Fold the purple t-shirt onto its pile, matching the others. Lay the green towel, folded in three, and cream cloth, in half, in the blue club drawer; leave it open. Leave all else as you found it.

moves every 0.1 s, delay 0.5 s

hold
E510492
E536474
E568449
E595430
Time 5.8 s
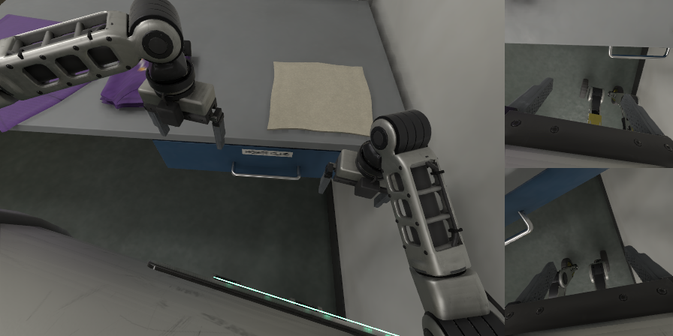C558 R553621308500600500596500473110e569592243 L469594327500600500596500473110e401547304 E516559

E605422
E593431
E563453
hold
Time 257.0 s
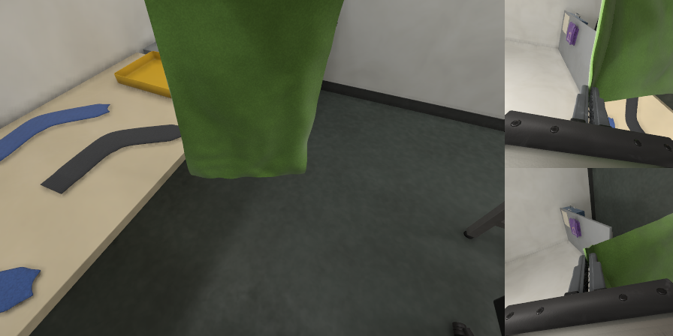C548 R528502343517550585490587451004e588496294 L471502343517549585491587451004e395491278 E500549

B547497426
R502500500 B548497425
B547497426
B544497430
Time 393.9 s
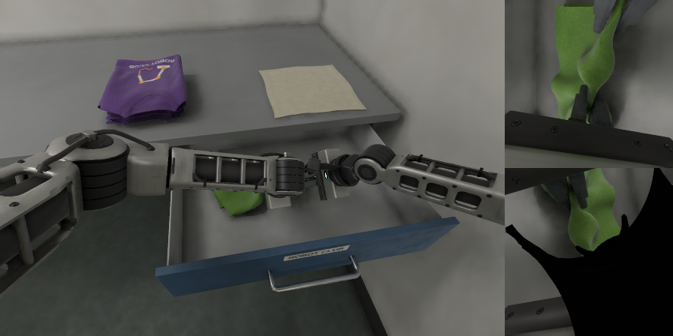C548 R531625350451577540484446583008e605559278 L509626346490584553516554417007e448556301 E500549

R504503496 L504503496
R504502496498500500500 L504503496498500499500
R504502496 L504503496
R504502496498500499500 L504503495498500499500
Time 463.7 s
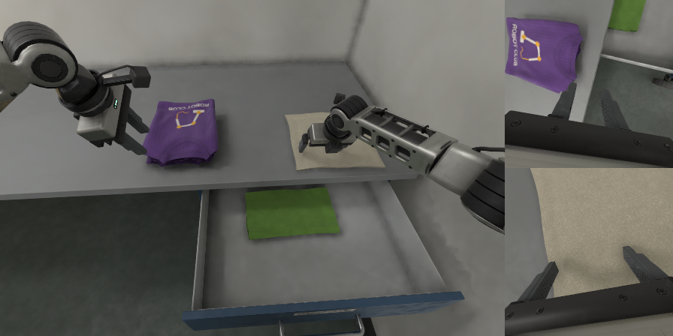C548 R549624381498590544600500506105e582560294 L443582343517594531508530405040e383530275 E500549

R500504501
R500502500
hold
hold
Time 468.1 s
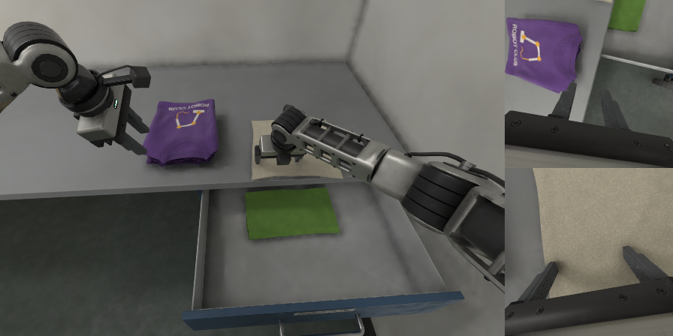C548 R516628372497591540600500508105e564565296 L443582343517594531508530405040e383530275 E500549

R488508489498500500500
R488508489497499500500
R488507489
R491507490
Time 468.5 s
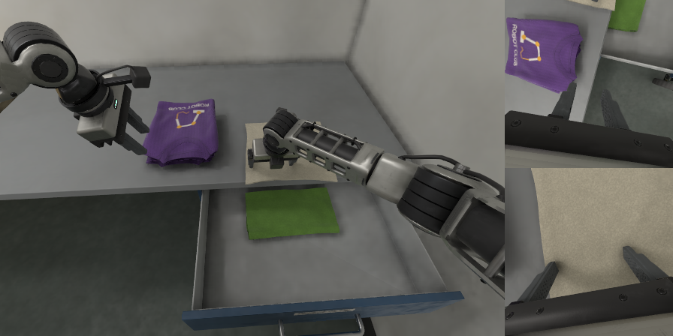C548 R511628369497592539600500508105e562565296 L443582343517594531508530405040e383530275 E500549

R495507494498500500500
hold
hold
hold
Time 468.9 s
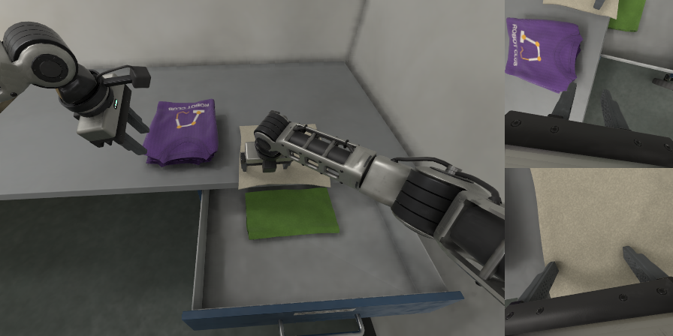C548 R507628366497592538600500509105e561566296 L443582343517594531508530405040e383530275 E500549

R501501497499500500497 L507502504
R503494497499500500494 L514503507
R505488499 L517504509
R505484501500499500495 L517504508
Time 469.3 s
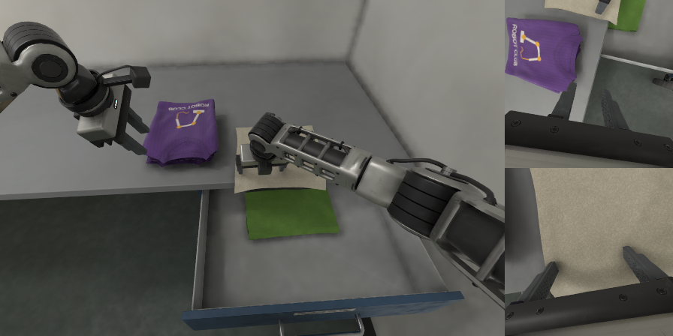C548 R505628364497593537600500509105e560566296 L443582343517594531508530405040e383530275 E500549

R508488502500494498500 L517505508
R511493505500489496495 L516507508
R512496507499486495500 L517508509
R512497507500485494496 L517507509500499500500
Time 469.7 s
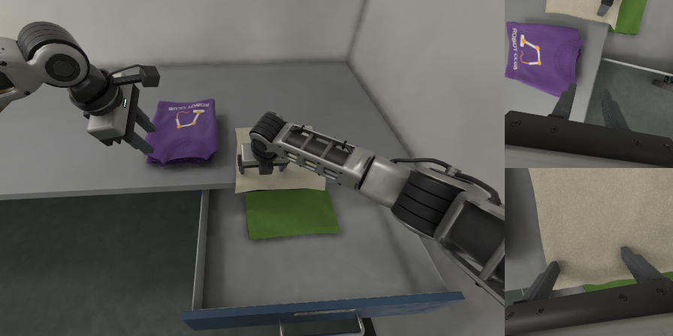C548 R506625363497593536600500509099e562566296 L448583345517594531508530405040e386531279 E500549

R513497506500485494500 L516507508
R513497506500485495495 L516507508
R512497506500486495500 L516507509
R513497506500486494495 L517507509500500501500e515500512
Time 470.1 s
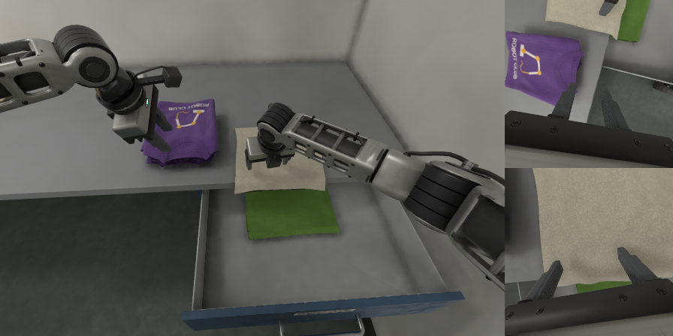C548 R510622364496593536598496520089e565564296 L455585348517594530508529405040e390532283 E500549

R512496506500485494500 L517507508
R512496506500485495495 L517507508
R513497506500486495500 L516508508
R513497506500486494495 L517507509
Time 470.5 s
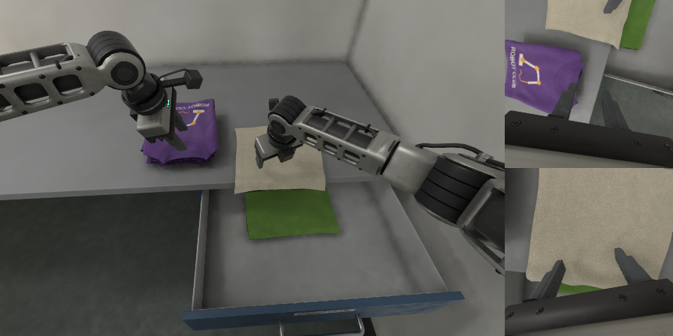C548 R516620367496594535589487544080e569561298 L463588352517594530509529405040e398534290 E500549

R512496506500485494500e505490503 L517507509
R513497506500485495496 L516507508500500501500
R513497507500486495500 L516507508
R512497506500486495496 L517508509
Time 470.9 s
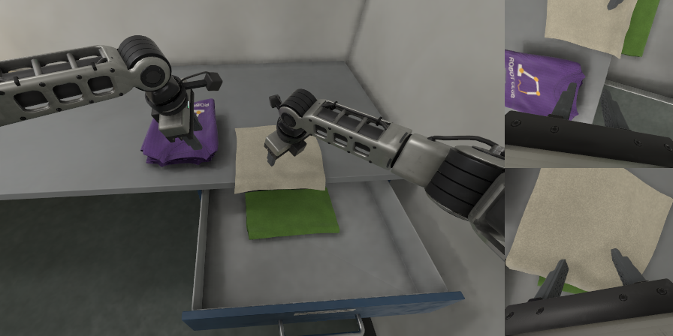C548 R521618370496594534576480562070e572558298 L470592356516594530509529405040e404535295 E500549

R512499506499485494500 L516512512
R513502506499485494495 L515518515
R512504506499486495500 L515521516500501501500
R513504507499486495496 L515521516
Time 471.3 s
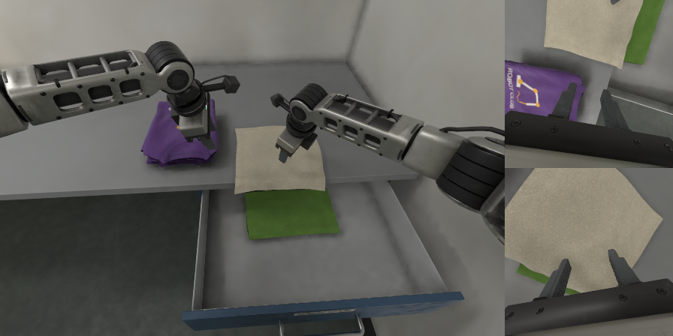C548 R526618372496594534560475576061e574556299 L476595359515594530508529405040e410536298 E500549

R512503507499485495500 L515520516
R512503506499485495496 L515520516
R512504506499486495500 L515520516501501501500
R512504506500486495496 L515520515
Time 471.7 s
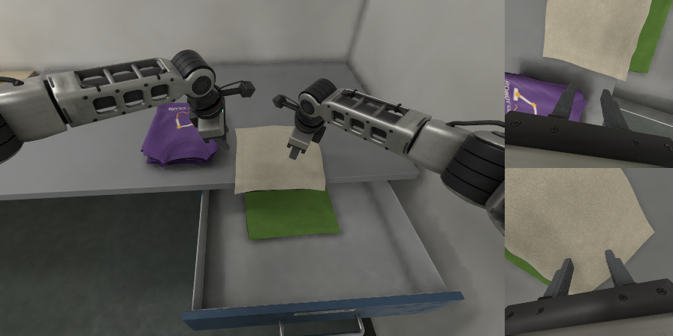C548 R531617375497595532540472587052e574554300 L483601365515594530508529405040e419539302 E500549

R512503506500485495500 L515520516
R512503506499486495500 L514519515500501500500
R507502504499492497500 L509512509
R502500501500497499500 L503504503
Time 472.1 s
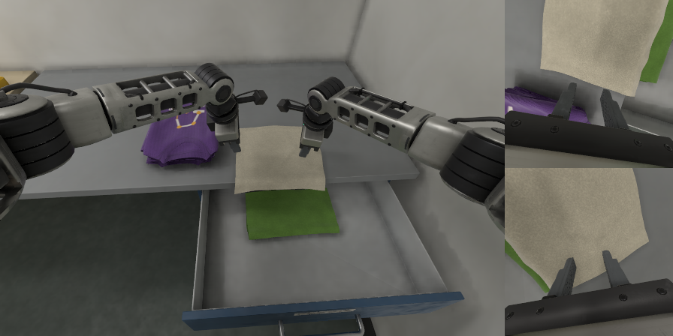C548 R537619378497595530518471594044e574553300 L490610372514594529507529404040e432544304 E500549

R500499500
hold
hold
hold
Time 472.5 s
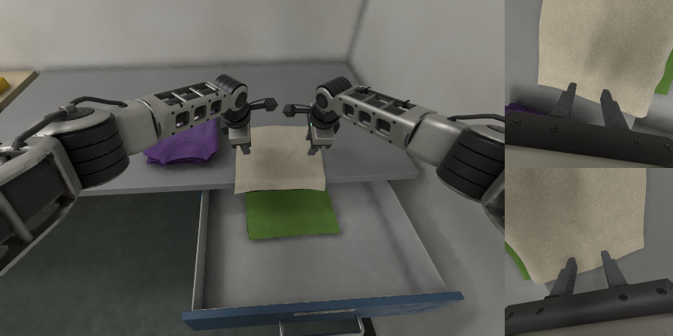C548 R542621380498596528496472596040e572552301 L496619378514595529505529404040e450549303 E500549

R501505500 L500506501
R502509501 L500512501
R503511502499500500500 L501515501499500500500
R502510502 L500513501
R501506500 L501509500
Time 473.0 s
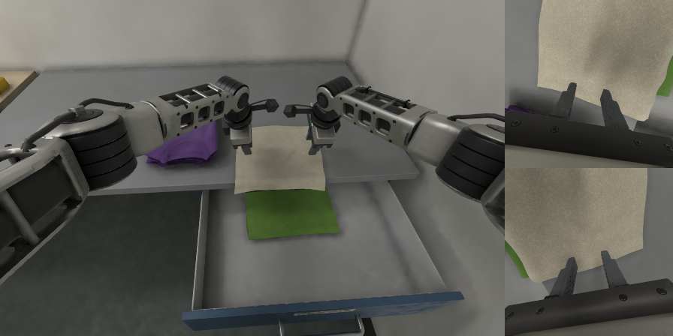C548 R542620381498596529495471596040e572552301 L496618379514595530505529404040e451549303 E500549

L500503500
hold
hold
hold
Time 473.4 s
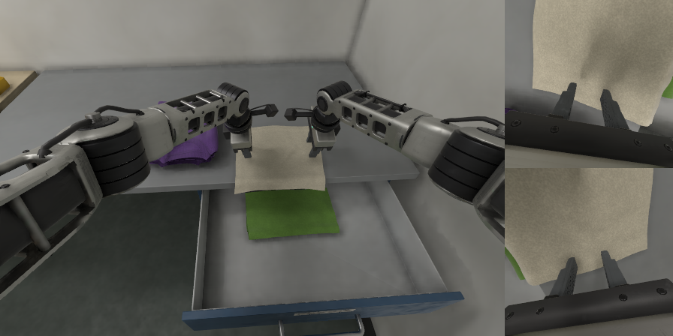C548 R543624381498596528495472596040e570553301 L496623379514595529505528404040e455550302 E500549

hold
hold
hold
hold
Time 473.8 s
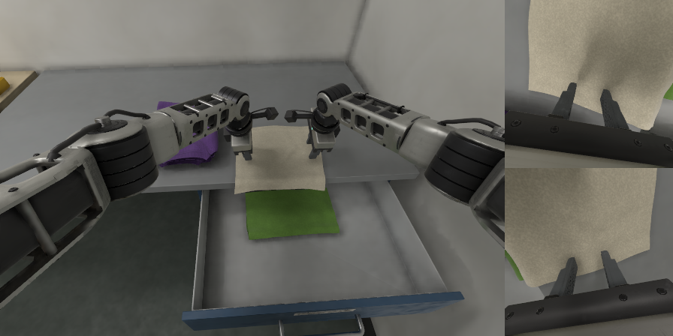C548 R543625381498596528495472596040e569554301 L496625379514595529505528404040e458551302 E500549

R500501500
R500502501 L499502500499499501500
R499503501 L499503500
R499503500 L501503500
R500503500500501499500 L500503500
R500503500 L501503499
R500503500 L500503500
L500502500
hold
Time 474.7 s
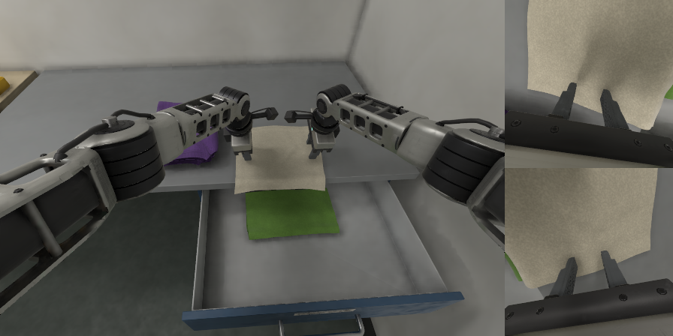C548 R543626381498596528495472596040e568554301 L496625379513595528506528404040e461551301 E500549

hold
hold
hold
hold
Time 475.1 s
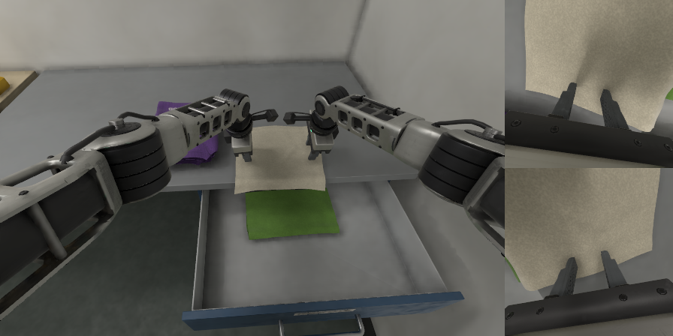C548 R543627381499596528496472596040e568554301 L496627379513595528506528404040e463551300 E500549

hold
hold
L500501500
R500503501 L500502500
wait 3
L500502500
L500502500499500500500
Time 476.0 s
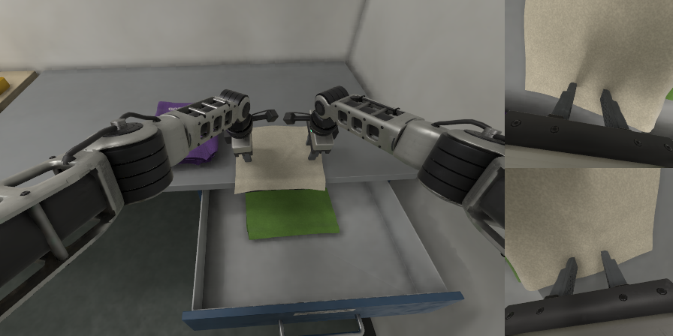C548 R543627381499596528496472596040e567554301 L496627379513595528506528404040e463551300 E500549

hold
hold
hold
R500503498499499500500 L500502498499500500500
R500504495497499500500 L500503495497500500500
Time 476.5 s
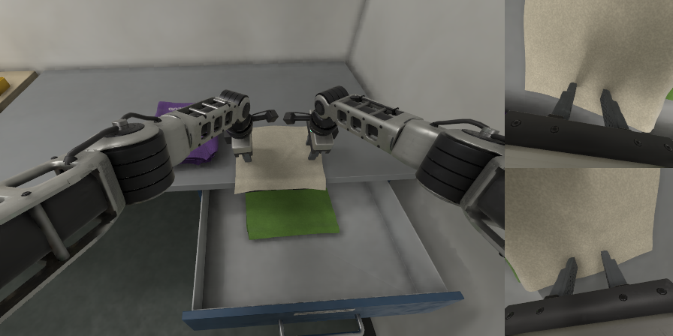C548 R543627382499596528496472596040e567554301 L496627379513595528506527404040e464551300 E500549

R500504493496499500500 L499504492496500500500
R500505492495499500500 L500504490495500500500
R500505491495500500500 L499504491495499500500
R500505491495500500500 L499504491495499499500
R500505491495499500500 L499504490495499499500
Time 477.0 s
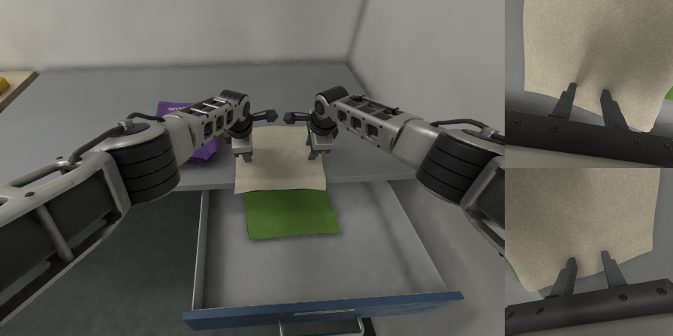C548 R543627381499596527495473596039e567554301 L496627378513595527505526404040e465551300 E500549

R500504491495499499500 L499504490495500500500
R500505491495499499500 L499504490495500500500
R500505491495499500500 L500504490495499500500
R500504491494500500500 L499504490495499500500
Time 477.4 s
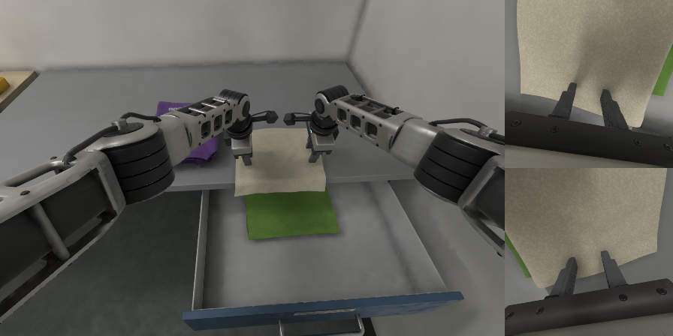C548 R543627379499598521494479598039e566554301 L496627375513597521506521402039e463551300 E500549

R500504491495500500500 L500504491495500499500
R499504491495499500500 L499504491495500499500
R499504491495499500500 L499503490495499500500
R499504491495499500500 L499503490495499500500
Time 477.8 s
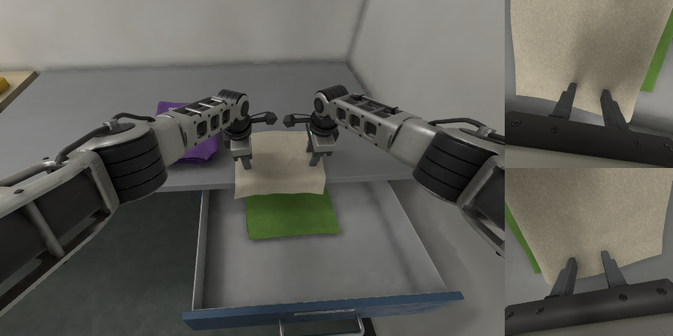C548 R543628375499599514493486599039e565554302 L496628371514598514507513401040e459552301 E500549

R500504491495499499500 L500503491496500500500
R500504493496500499500 L500503492496500500500
R500503496498500500500
hold
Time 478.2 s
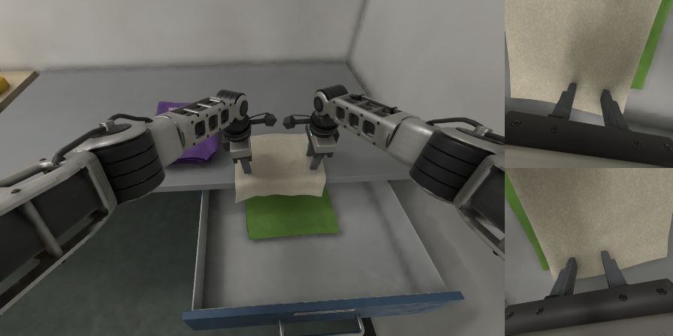C548 R542628372499600507492493599039e564554302 L496628368515599508507507400040e459552301 E500549

R501503499
hold
hold
hold
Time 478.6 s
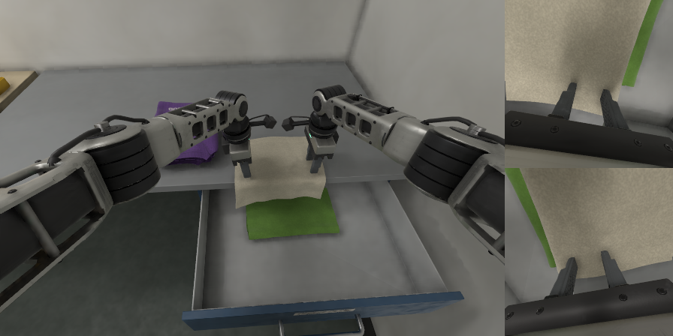C548 R542629369500600501491499600040e563554302 L495629364515599502508501400040e458553301 E500549

hold
hold
R501503499499500500495 L499502499500500500495
hold
